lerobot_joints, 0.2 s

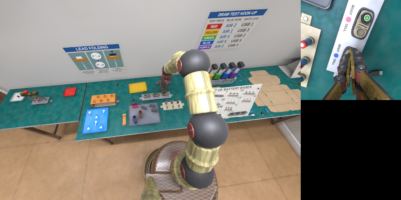R joints -6 31 32 79 0 38 66, 650 70 64, 0 0 -100, 86 50 0, 0. Torso joints 255. Base. Camera 44 193 930, 51 0 -86, 1 -100 0
{"j1.pos": -6.4, "j2.pos": 30.6, "j3.pos": 32.3, "j4.pos": 79.1, "j5.pos": -0.2, "j6.pos": 37.7, "j7.pos": 66.4, "grip.pos": 0, "t1.pos": 255.0, "forward.pos": 0.0, "left.pos": 0.0, "turn_left.pos": 0.0}

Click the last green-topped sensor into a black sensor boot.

{"j1.pos": -6.4, "j2.pos": 31.5, "j3.pos": 32.6, "j4.pos": 78.7, "j5.pos": -0.1, "j6.pos": 36.9, "j7.pos": 66.3, "grip.pos": 0, "t1.pos": 254.6, "forward.pos": 0.2, "left.pos": 0.2, "turn_left.pos": 0.0}
